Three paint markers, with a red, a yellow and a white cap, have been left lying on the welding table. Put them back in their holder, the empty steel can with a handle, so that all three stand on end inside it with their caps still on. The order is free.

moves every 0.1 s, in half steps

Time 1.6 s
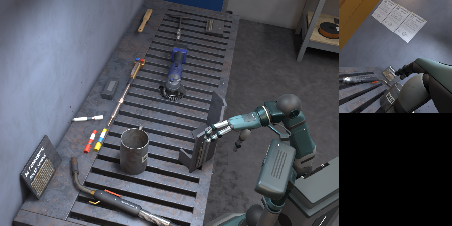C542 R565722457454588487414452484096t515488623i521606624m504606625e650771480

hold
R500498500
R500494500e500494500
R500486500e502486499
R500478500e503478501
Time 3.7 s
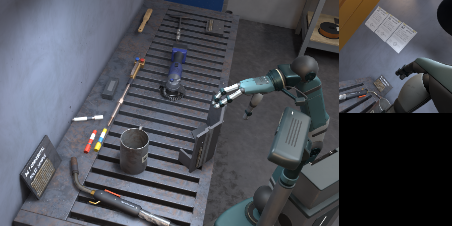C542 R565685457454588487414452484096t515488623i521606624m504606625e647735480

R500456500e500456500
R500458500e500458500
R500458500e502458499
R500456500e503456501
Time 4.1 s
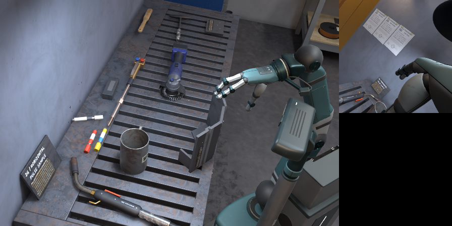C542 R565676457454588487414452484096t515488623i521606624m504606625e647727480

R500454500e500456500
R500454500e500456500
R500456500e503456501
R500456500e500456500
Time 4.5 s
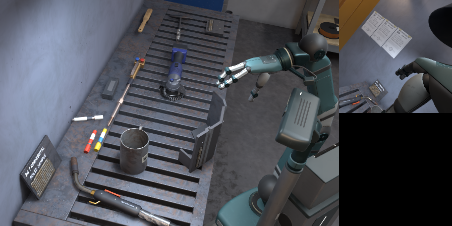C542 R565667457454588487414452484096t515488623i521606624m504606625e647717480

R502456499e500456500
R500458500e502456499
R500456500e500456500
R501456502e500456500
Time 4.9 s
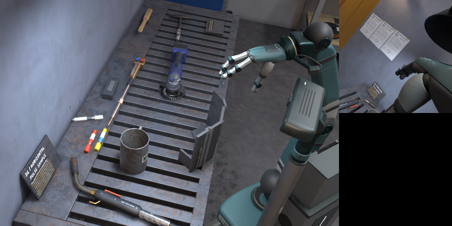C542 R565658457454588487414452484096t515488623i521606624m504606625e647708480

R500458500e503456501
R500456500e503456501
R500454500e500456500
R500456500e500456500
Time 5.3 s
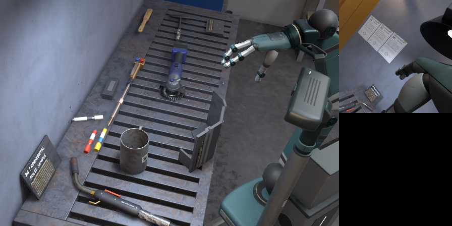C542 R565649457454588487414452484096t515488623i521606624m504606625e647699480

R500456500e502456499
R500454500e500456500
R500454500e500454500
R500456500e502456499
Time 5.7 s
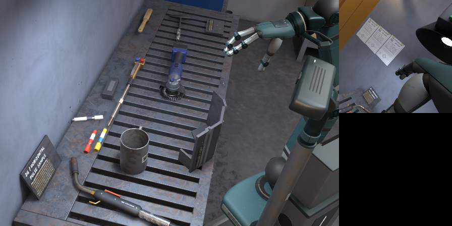C542 R565640457454588487414452484096t515488623i521606624m504606625e647690480

R500456500e500456500
R500456500e500456500
R500456500e500456500
R500456500e503456501
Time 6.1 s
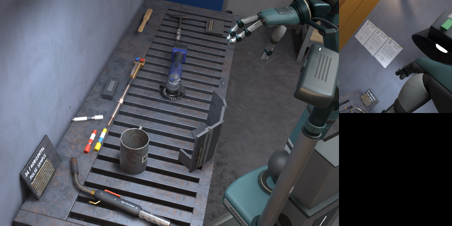C542 R565631457454588487414452484096t515488623i521606624m504606625e647681480

R501460502e509456501
R500466500e517458504
R502472499e517466504
R502480499e507476502
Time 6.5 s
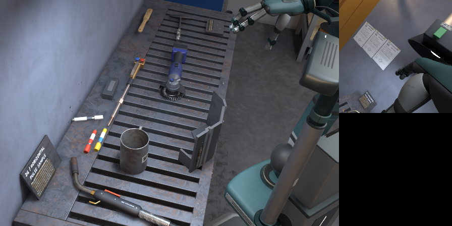C542 R565624457454588487414452484096t515488623i521606624m504606625e650673480

R500486500e500486500
hold
hold
hold
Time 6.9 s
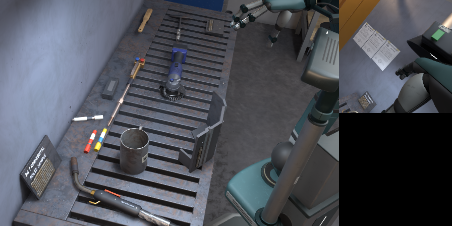C542 R565622457454588487414452484096t515488623i521606624m504606625e650671480

Rm500499500
Ri498500500m500488501
Ri496500500m500457488
Ri495500500m501443464
Rm502458455
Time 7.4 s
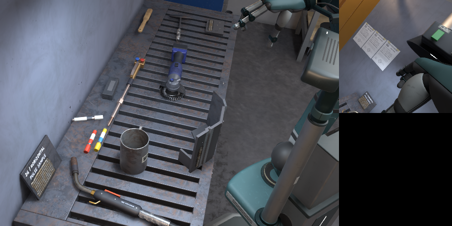C542 R565622457454588487414452484080t515488623i517606624m504562611e650671480

Ri498500500m502482467
hold
Rm500498493
Rm500499495
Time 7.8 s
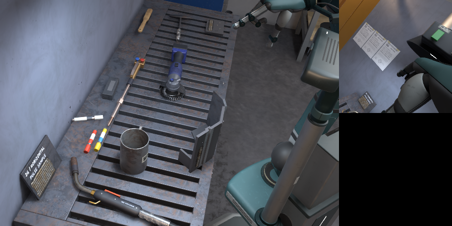C542 R565622457454588487414452484072t515488623i516605624m506544578e650671480

R489508504499502498500t500510501i500490501
R465526509500506496500t500512501i500489501m500500499
R439546514502510493500t500514501i500486501
R422562519503512490500t500512500i500487500
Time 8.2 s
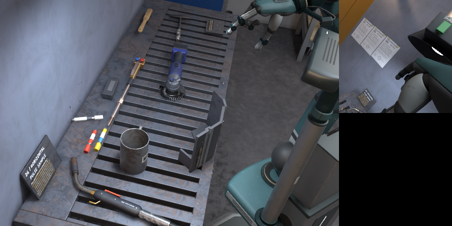C542 R559627458456589489412455487053t515500624i516593625m506543574e650671480

R419572522501512491500t500513500i500487500
R415576525501512491500t500512500i500488500
R416574527501512491500t500511500i500488500
R414574526501510491500t500510500i500488500
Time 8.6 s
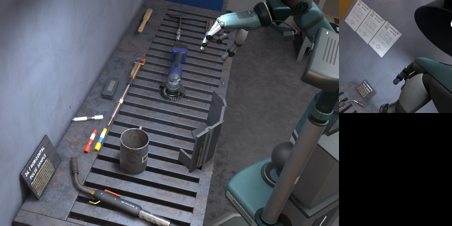C542 R542642463462592493408461494030t515515625i516577625m506543574e648671478

R414572526501510491500t500509500i500495500
R414572526501508491500t500508500i500495500
R414572526501508491500t500506499i500491499m500500499
R413574524500508489500t500502500i499497500m500501500
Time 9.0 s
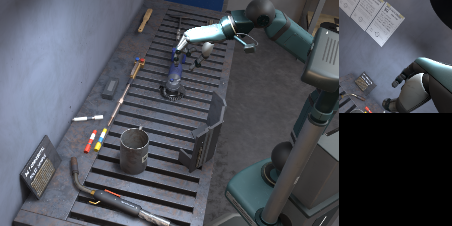C542 R525657467468595496405468500015t515525624i516567625m506543574e640670477

R414572526500508489500t501509498i501491498m500500499
R414572526501506491500t500500501i500503500m500500501
R415572525501506491500t500499500
R415572525499506492500i499505501
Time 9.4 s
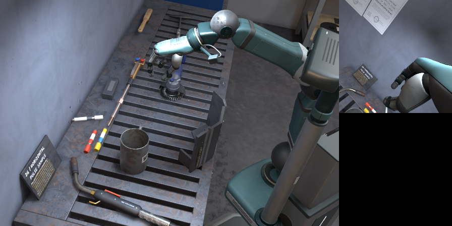C542 R507672472475597497403475504012t516527624i516566625m506544575e627670477

R413572524499506492500
R414572526499504492500
R415572525501504491500
R415574525499504492500
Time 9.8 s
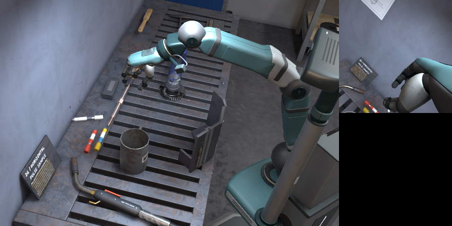C542 R490687477482598497402482508014t515526624i515568625m506544575e611672477

R415574523499504492500
R413572524499504492500
R414572526498504490500
R414574526498504490500
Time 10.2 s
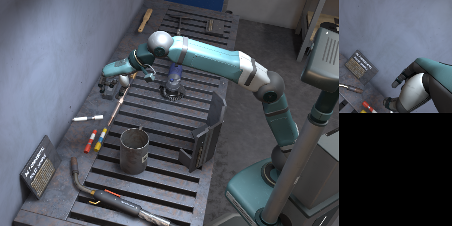C542 R472702482489599497401489511014t515526624i515568625m506544575e592680479

R415574523499504492500
R417578523499502492500
R423582522499502492500
R433590521500502494500
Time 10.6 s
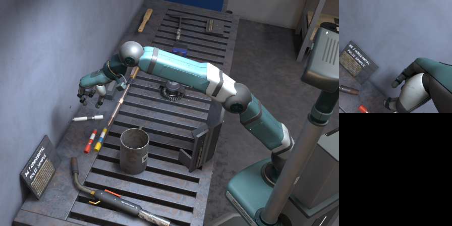C542 R456718486496600497401497513014t515526624i515568625m506544575e571697482

R444596517500502496500
R457602512
R471608507499502498500
R484610504
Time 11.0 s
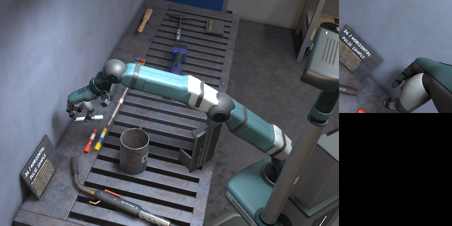C542 R447739489499600496401500514014t515526624i515568625m506544575e563707483

R493608503500500500500
R499596503
R501570502
R500534500
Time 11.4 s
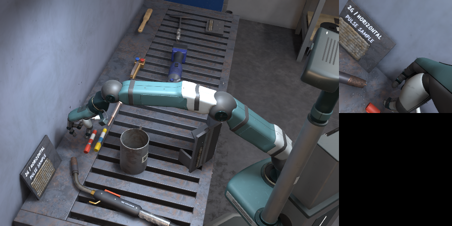C542 R446759489499600496401500514014t515526624i515568625m506544575e564706483

hold
hold
hold
hold
R514522497497502499500
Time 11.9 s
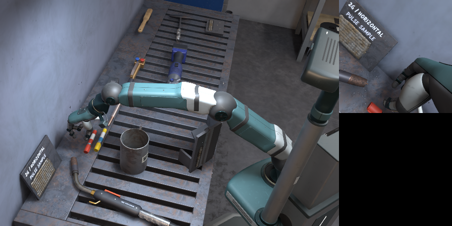C542 R446760489499600496401500514014t515526624i515568625m506544575e564706483

R525546493497504499500
R529556491
R521554494498502501500
R512548498498502501500
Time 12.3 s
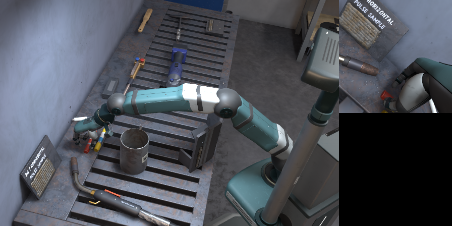C542 R451771488499600494401500516014t515526624i515568625m506544575e567702482

R504540499
R502524499
hold
hold
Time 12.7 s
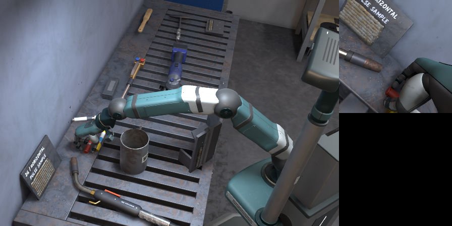C542 R451774488498600494401499516014t515526624i515568625m506544575e567702482

hold
Rt500504500i500496500
hold
Ri500495500
Rt499503501i500494500
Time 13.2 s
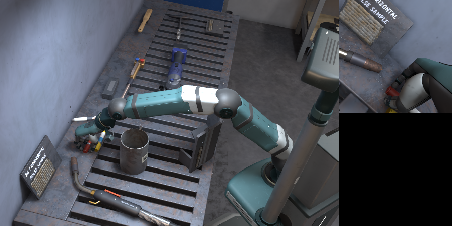C542 R451774488498600494401499516010t516530624i515566626m506544575e567702482

Ri501494500
Rt500504500i501493499
Rt500506499i501492499
Rt500504499i500495499m500500499
Rt500505498i500494498m500500497
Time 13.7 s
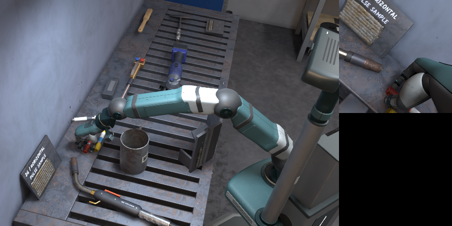C542 R451774488498600494401499516006t515531625i515562626m506544575e567702482

Ri501495498
Rm500500497
Rm500500497
hold
Rm500500497
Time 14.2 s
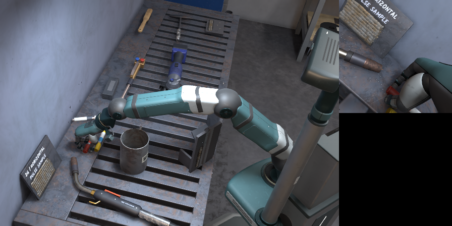C542 R451774488498600494401499516006t515532624i516562626m506544569e567702482

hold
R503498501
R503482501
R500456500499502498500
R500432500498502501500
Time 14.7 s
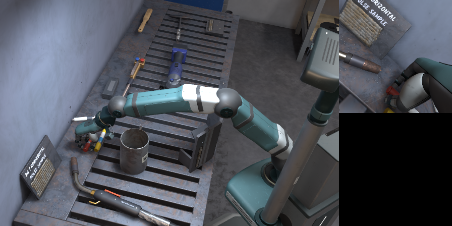C542 R451771488499600494401500517006t515532624i516562625m506544568e567701482

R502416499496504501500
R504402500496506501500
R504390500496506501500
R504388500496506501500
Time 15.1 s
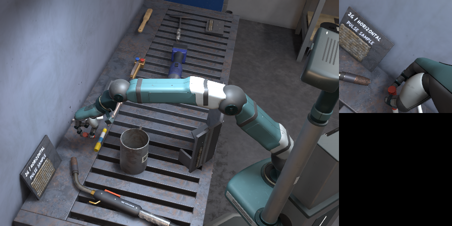C542 R452752488498600492402499520006t515532624i516562625m506544568e570698482

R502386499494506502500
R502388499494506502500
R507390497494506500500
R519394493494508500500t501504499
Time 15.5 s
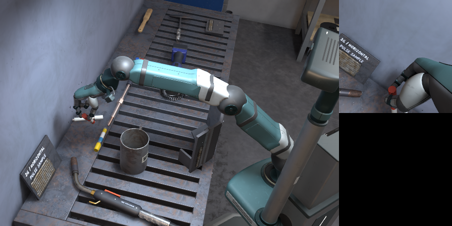C542 R452729487496599488403499525006t515532624i516562625m506544568e569698482

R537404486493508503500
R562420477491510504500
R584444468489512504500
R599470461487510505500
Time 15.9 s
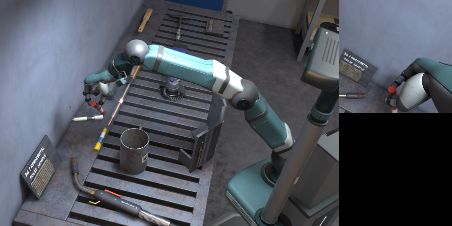C542 R463712483492598482405498531006t515532624i516562625m506544568e581688480

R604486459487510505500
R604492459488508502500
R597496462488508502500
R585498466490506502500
